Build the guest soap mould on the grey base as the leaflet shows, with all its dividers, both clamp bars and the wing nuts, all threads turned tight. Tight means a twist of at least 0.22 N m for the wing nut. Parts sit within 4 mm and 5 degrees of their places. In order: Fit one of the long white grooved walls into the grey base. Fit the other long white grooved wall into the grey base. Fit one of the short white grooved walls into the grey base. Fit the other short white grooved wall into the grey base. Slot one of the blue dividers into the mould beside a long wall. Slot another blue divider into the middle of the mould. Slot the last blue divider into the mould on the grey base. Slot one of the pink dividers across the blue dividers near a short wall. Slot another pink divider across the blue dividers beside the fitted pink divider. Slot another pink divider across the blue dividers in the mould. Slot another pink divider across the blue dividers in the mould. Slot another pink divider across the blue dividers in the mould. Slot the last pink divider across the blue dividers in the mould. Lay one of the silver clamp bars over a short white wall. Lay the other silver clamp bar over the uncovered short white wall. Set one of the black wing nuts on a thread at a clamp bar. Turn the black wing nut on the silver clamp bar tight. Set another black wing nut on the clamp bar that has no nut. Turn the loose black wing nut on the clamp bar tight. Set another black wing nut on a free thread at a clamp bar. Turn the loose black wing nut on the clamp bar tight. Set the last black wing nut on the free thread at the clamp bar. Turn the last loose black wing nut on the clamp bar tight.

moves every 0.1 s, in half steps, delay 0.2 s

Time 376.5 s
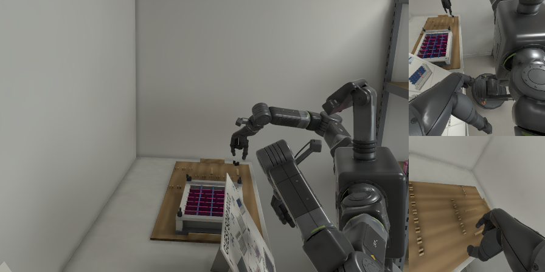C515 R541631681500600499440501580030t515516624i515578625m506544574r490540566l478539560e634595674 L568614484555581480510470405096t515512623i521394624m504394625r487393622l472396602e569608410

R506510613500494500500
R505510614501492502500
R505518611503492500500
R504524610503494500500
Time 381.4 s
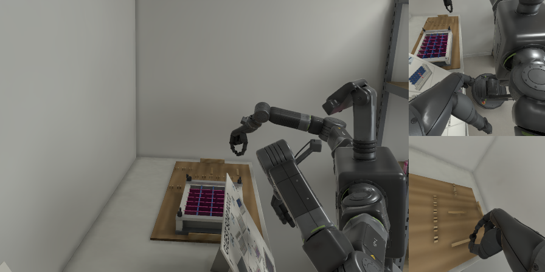C515 R542633696500600500426500567020t514523624i515571625m506545563r490543556l478541551e638600674 L568614484555581480510470405096t515512623i521394624m504394625r487393622l472396602e569608410

R496490375499494498500
R496494375497494500500e479478497
R496496375497494500500e471470496
R498496376499494498500e465466496
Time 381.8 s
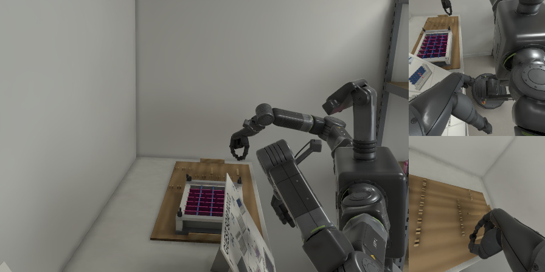C515 R541632675500600500424499565020t514523624i515571625m506545563r490543556l478541551e637599674 L568614484555581480510470405096t515512623i521394624m504394625r487393622l472396602e569608410

R498498376499494498500e451464492
R496500378499494498500e444462490
R496498378499494498500e439456486
R496498378499494498500e429450478
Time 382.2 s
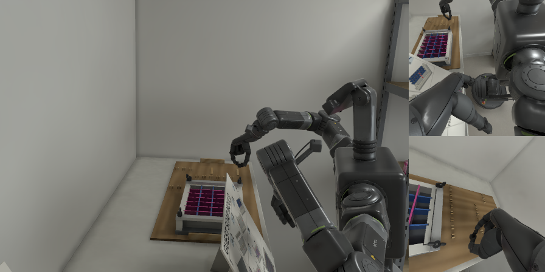C515 R540631650500600500422500562020t514523624i515571625m506545563r490543556l478541551e630593674 L568614484555581480510470405096t515512623i521394624m504394625r487393622l472396602e569608410

R496498375500494500500e419446469
R498500376500494500500e415446462
R498500376499494498500e410446453
R497498379497494500500e411450444
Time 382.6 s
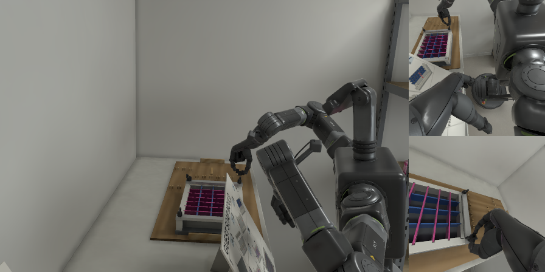C515 R538631626500600500419500559020t514523624i515571625m506545563r490543556l478541551e616583670 L568614484555581480510470405096t515512623i521394624m504394625r487393622l472396602e569608410

R497498379498494501500e409452433
R497498379500494500500e409452420
R498498376500494500500e411456413
R497498379499494498500e418462407
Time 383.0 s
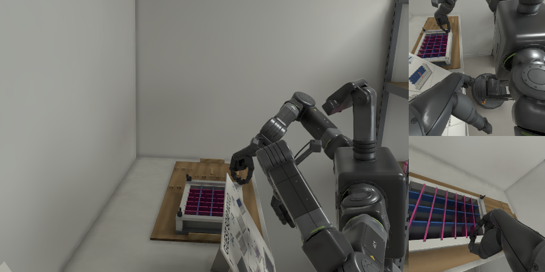C515 R537631602500600500417500556020t514523624i515571625m506545563r490543556l478541551e598573659 L568614484555581480510470405096t515512623i521394624m504394625r487393622l472396602e569608410

R499500378497494500500
R497498379498494501500
R500500382498494501500
R500502388500494500500e448486395
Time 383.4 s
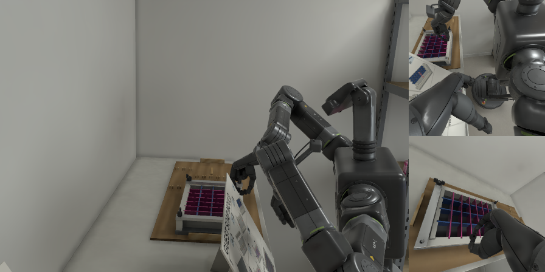C515 R536631577500600500415500553020t514523624i515571625m506545563r490543556l478541551e580565641 L568614484555582480510470405096t515512623i521394624m504394625r487393622l472396602e569608410

R500510403499494498500e460492406
R500520429
R501524460
R501514486498498501500
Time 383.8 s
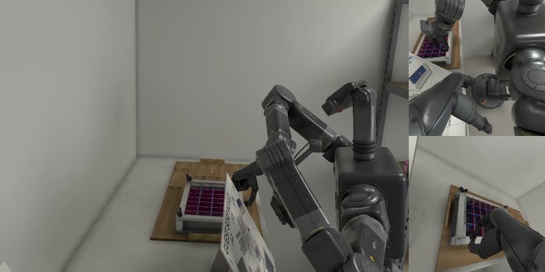C515 R535633556500600500413500549020t514523624i515571625m506545563r490543556l478541551e569562621 L568614484555581480510470405096t515512623i521394624m504394625r487393622l472396602e569608410

hold
hold
hold
hold
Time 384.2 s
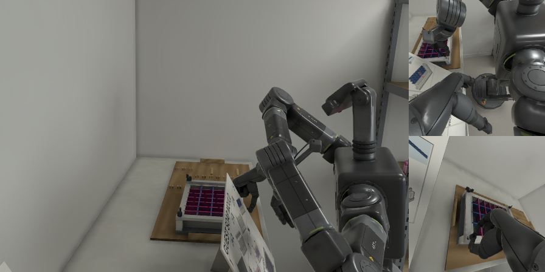C515 R535635553500600500413500549020t514523624i515571625m506545563r490543556l478541551e566564616 L568614484555582480510470405096t515512623i521394624m504394625r487393622l472396602e569608410

hold
hold
R501500504
hold
hold
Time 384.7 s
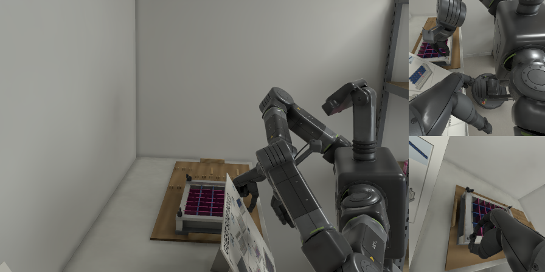C515 R535635553500600500413500549020t514523624i515571625m506545563r490543556l478541551e566564616 L568614484555581481510470405096t515512623i521394624m504394625r487393622l472396602e569608410

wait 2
R501502502
R501508502498500501500
R501512502
R501512502
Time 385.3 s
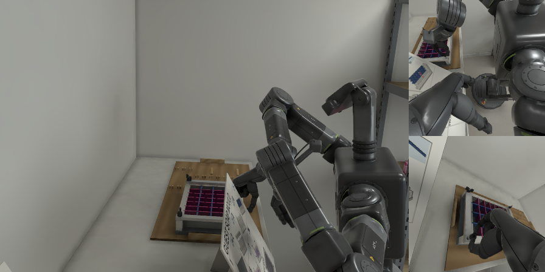C515 R534636553500600500413500549020t514523624i515571625m506545563r490543556l478541551e566564616 L568614484555581481510470405096t515512623i521394624m504394625r487393622l472396602e569608410

R501510502
R501510502
R501510502
R501508502t502512497
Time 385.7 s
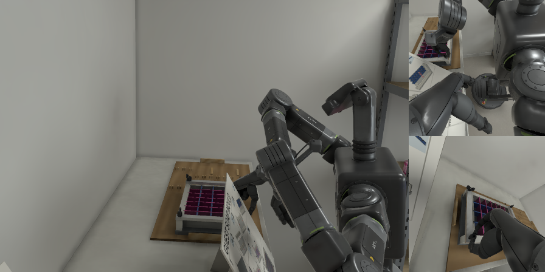C515 R534638553500600499413500549020t514523624i515571625m506545563r490543556l478541551e565565616 L568614484555581481510470405096t515512623i521394624m504394625r487393622l472396602e569608410

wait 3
Rt501507499i501494499
Rt500501500i500499500
Rt500499500i500501500
Rt500498500i500501500
Rt500498500i500502500
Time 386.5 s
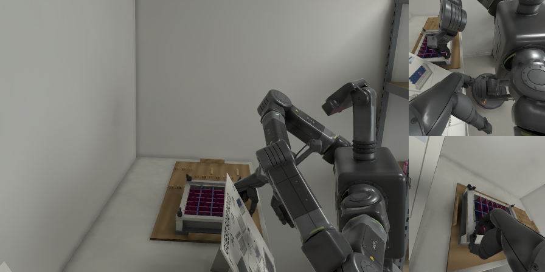C515 R534640553500600499413500549022t514522624i515573625m506545563r490543556l478541551e564566616 L568614484555581481510470405096t515512623i521394624m504394625r487393622l472396602e569608410

Rt500497500i500502500
Ri500503500
Rt500497500m500499505r500498504l500499501
Rt501498500m500499506r500499504l501498505
Rm500500506r500498507l500499504
Rm500500506r500500504l500499503
R501496502m500500505r500500503l500500502
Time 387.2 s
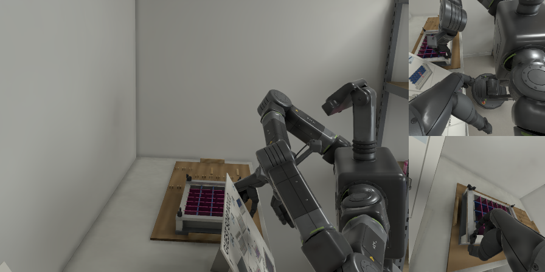C515 R534640553500600499413500549027t514518624i515576625m506544567r490542559l478540553e564566616 L568614484555581481510470405096t515512623i521394624m504394625r487393622l472396602e569608410

R501484502m500500504r500500502
R501464502r500500502l501500502
R511460501501496502500t500504500i500496500r500499503l501500503
R531476503501488502500t500509499i501491499r500499501l501500502
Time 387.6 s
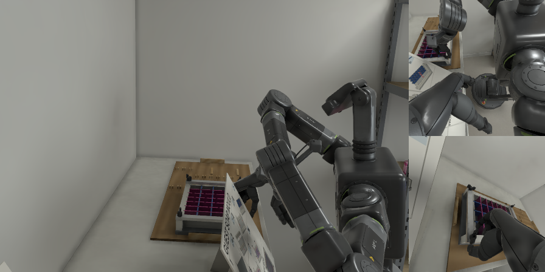C515 R534639553500600499413500549028t515517624i515576625m506544573r490541563l478540557e565566616 L568614484555581481510470405096t515512623i521394624m504394625r487393622l472396602e569608410

R548496504502482499500t500501500i500499500r500499501
R554502505500480497500t501506499i501494499
R547510503500484497500t500498501i500502501e506494508
R527522501500490500500
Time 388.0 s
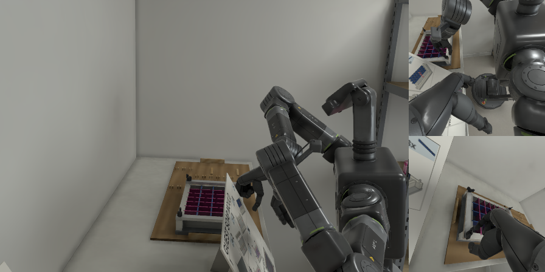C515 R539634553499600500410499543020t515523624i515571625m507544574r490540566l479539559e567563618 L568614484555581481510470405096t515512623i521394624m504394625r487393622l472396602e569608410

R510526497500492500500
R504518486500484500500
R499504477500474500500
R489498475500470500500
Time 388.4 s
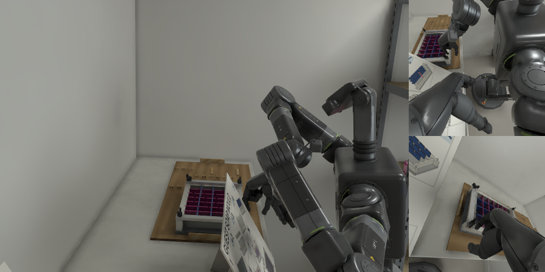C515 R545638553500600500406500535022t515521625i515572626m507544574r490540566l479539559e567563619 L568614484555582481510470405096t515512623i521394624m504394625r487393622l472396602e569608410

R479498481498470501500
R469500492498470501500
R467500507500468500500i500501500
R466500521500468500500i500502500
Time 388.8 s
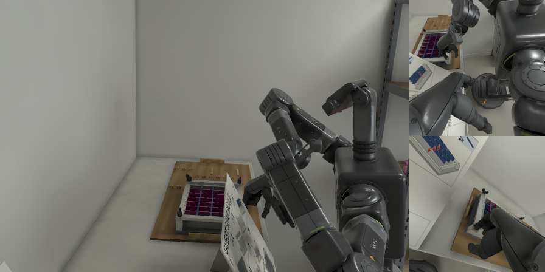C515 R543639548500600500401500517022t515521625i515571626m507544574r490540566l479539559e566565619 L568614484554582480510470405096t515512623i521394624m504394625r487393622l472396602e569608410

R473498533500470500500i499504500
R484498543498470501500i499506500e528518570
R497500547500470500500e534516571
R512500545500470500500i499505500e537516568
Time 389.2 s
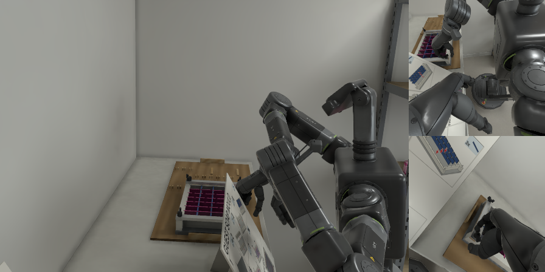C515 R537639551500600500400500496021t515521625i516569625m507544574r490540566l479539559e568570629 L568614484555582481510470405096t515512623i521394624m504394625r487393622l472396602e569608410

R524500537499470498500
R532500525499470498500i499500500
R534500513500470500500i499497500
R534500497500470500500i499495500
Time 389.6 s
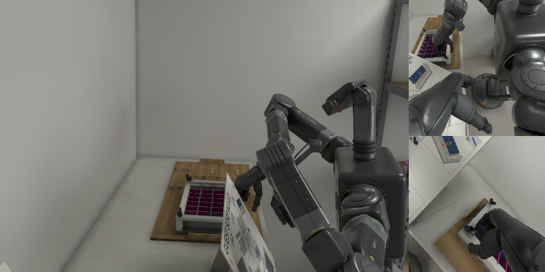C515 R538639558500600500403500475025t515521625i515577625m507544574r490540566l479539559e575573642 L568614484555581481510470405096t515512623i521394624m504394625r487393622l472396602e569608410

R530500485500470500500i500492500
R519500476500470497500i502491500
R505500469500468497500i502491500
R493500467499468498500i502492499
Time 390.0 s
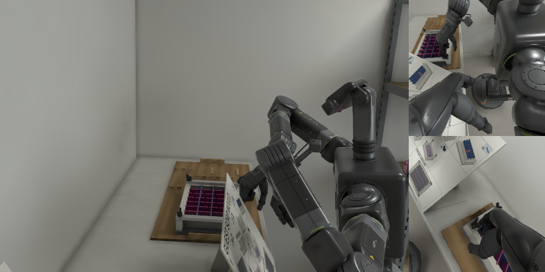C515 R543639559499600500410499456025t515521625i513578626m507544574r490540566l479539559e578576647 L568614484555581480510470405096t515512623i521394624m504394625r487393622l472396602e569608410

R485500470499466498500i502493499e488508492
R476500478499466498500
R469500492499466498500i501502501
R467500507497466500500i500508502
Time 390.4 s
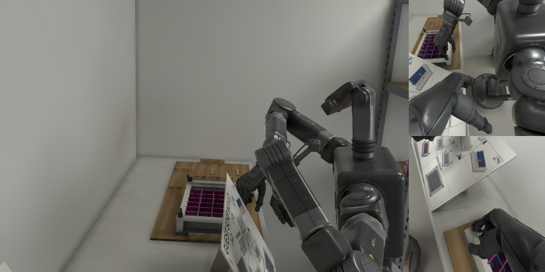C515 R540639555500600500422500437018t515521625i515564624m507544574r490540566l479539559e576578646 L568614485555581480510470405096t515512623i521394624m504394625r487393622l472396602e569608410

R470500523500468500500i500513503
R480500535500468500500i499512502
R494500539500468500500i499504500
R509498539500470500500
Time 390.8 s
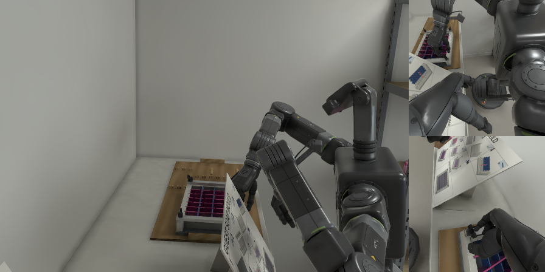C515 R535639556500600500436500423020t515521625i516569625m507544574r490540566l479539559e577582648 L568614484555582481510470405096t515512623i521394624m504394625r487393622l472396602e569608410

R520498533500470500500
R528498521500470500500
R531500505500470500500
R531500490500468500500e495506497
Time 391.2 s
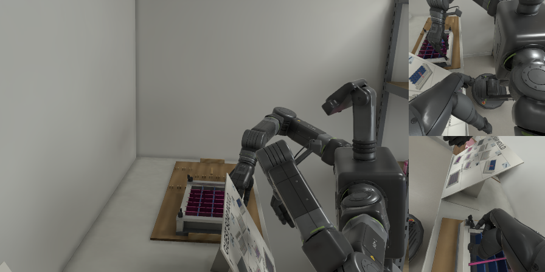C515 R535639563500600500453500412023t515521625i515573625m507544574r490540566l479539559e581588654 L568614484555582481510470405096t515512623i521394624m504394625r487393622l472396602e569608410

R525500477500468500500e481504484
R513500468500468500500
R499500464502470499500
R483500467502470499500i500503501
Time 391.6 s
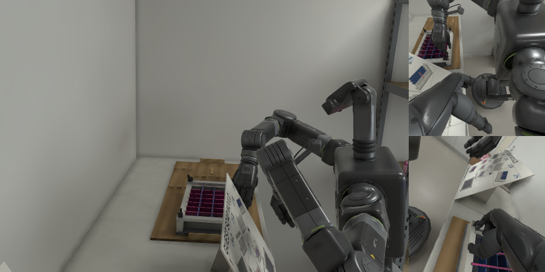C515 R540639562499600500472499404021t515521625i515570625m507544574r490540566l479539559e580590655 L568614484555581480510470405096t515512623i521394624m504394625r487393622l472396602e569607410

R472500474500470500500i500505501
R460500484498470501500
R455500496498470501500i499508501
R455498512500470500500i498508501
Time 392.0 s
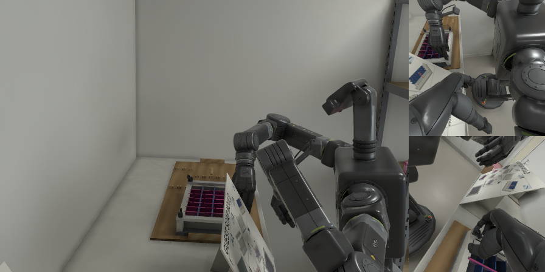C515 R538639556500600500493500400020t515521625i516567625m507544574r490540566l479539559e573593649 L568614484555582480510470405096t515512623i521394624m504394625r487393622l472396602e569608410

R460498524500472500500i497509501
R470500533501472502500
R483500535501472502500e497506497
R497500537501472502500i497494499
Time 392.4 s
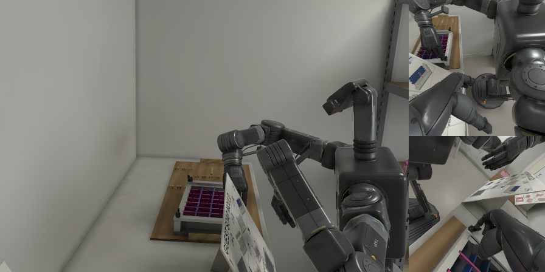C515 R531639557501600499515499401025t515521625i516577626m507544574r490540566l479539559e567598644 L568614484554582481510470405096t515512623i521394624m504394625r487393622l472396602e569608410

R511500532501472502500i498488499
R525500518500470500500i500493499
R530498501500470500500i501496500
R530498485500470500500i501498500
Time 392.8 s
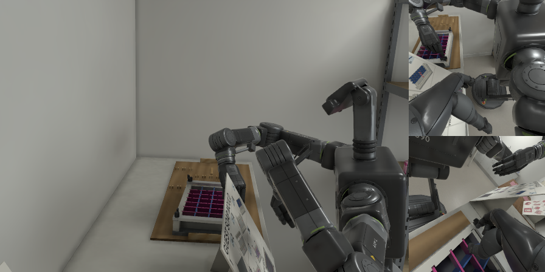C515 R530640563500600500534500406024t515521625i513576626m507544574r490540566l479539559e567600643 L568614484555581480510470405096t515512623i521394624m504394625r487393622l472396602e569608410

R523498475500470500500
R513500466500470500500e472496458
R500500463500470500500
R486498465501470502500
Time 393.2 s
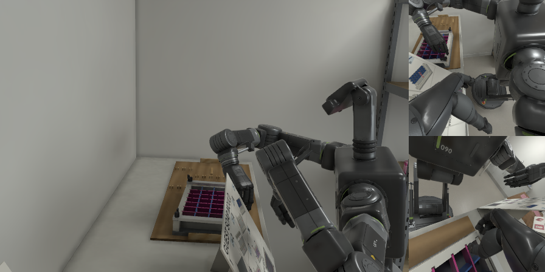C515 R535639561500600499553499415023t515521625i515573625m507544574r490540566l479539559e565602640 L568614484555581481510470405096t515512623i521394624m504394625r487393622l472396602e569607410

R475496471500470500500
R465498480500470500500i500499500
R462500493500470500500
R465500508501470502500
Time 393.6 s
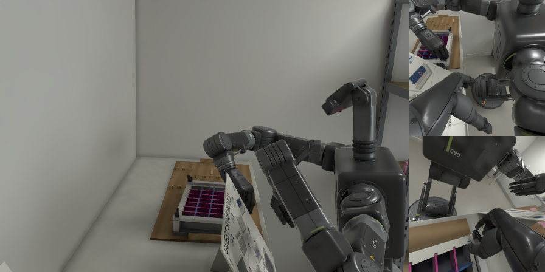C515 R532639554500600500569500428023t515521625i515573626m507544574r490540566l479539559e558601630 L568614484555581480510470405096t515512623i521394624m504394625r487393622l472396602e569608410

R473498520501470502500
R482498528501470502500
R494500534501470502500i502490499e497492490
R507500536501470502500i503484499
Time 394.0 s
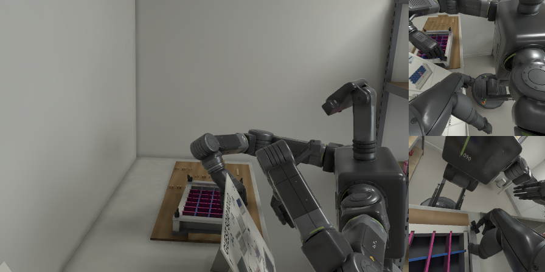C515 R526640554500600500583499444027t515521625i513581626m507544574r490540566l479539559e554602620 L568614484555581481510470405096t515512623i521394624m504394625r487393622l472396602e569608410

R520500536501470502500i504480499
R530502527501474502500i504481498e503494510
R536502514503482500500i504482498e505482509
R534502500i504485497e505480506
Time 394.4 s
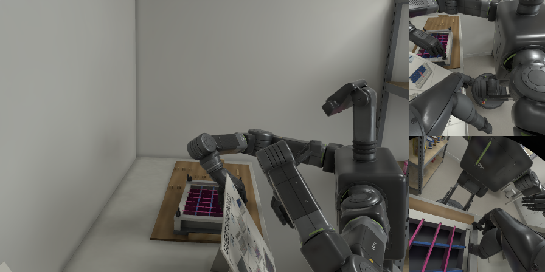C515 R526639557500600499592499461026t515521625i513580626m507544574r490540566l479539559e554601620 L568614483555582481510471405096t515512623i521394624m504394625r487393622l472396602e568608410

R529502488i503489498e499484493
R520500478i502495499
R513498476i501501501
Ri500506501
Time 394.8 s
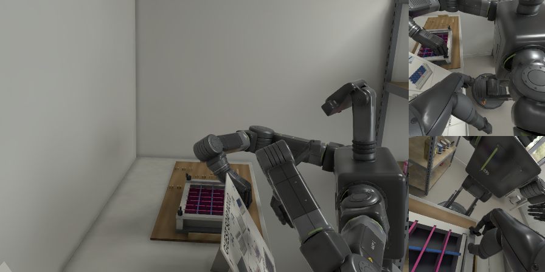C515 R532640557500600499595500468017t515521625i516562623m507544574r490540566l479539559e554598621 L568614484555581481510470405096t515512623i521394624m504394625r487393622l472396602e568608410

Ri499507502
Ri498508502
Ri498506501
R504498502500498500500t500505500i499499500
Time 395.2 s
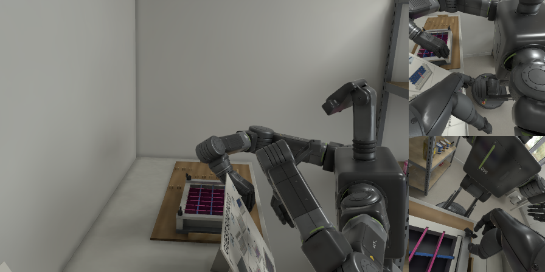C515 R533640554500600500595500468019t515521625i517566624m507544574r490540566l479539559e554598618 L568614484555581480510470405096t515512623i521394624m504394625r487393622l472396602e569608410

R506500500500490500500t500506499i500496499
R510500499500478500500t501517496i502485496m500500498r500501498l500500499
R512500498500472500500t500504500i500497500m499500500r499500500l500500501
R513500497500470500500t501509498i501493498m499500500r500500499l500499500
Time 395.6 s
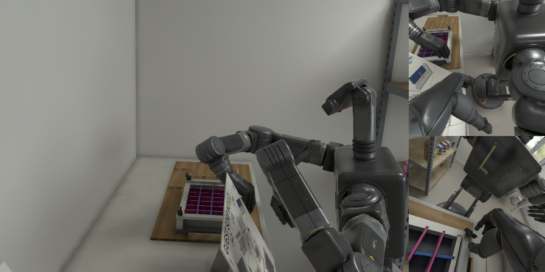C515 R533640554500600500596500471017t515525625i515568625m507544574r490540566l479539559e554598618 L568614484555581480510470405096t515512623i521394624m504394625r487393622l472396602e569608410

R509500498500480500500t499495502i498506502m500500501r500500501l500500501
Rt500504499i500497499
Rt501517494i502486495m500500498r500501498l500501498
Rt499497501i499502501m500500501r500500501l500499500
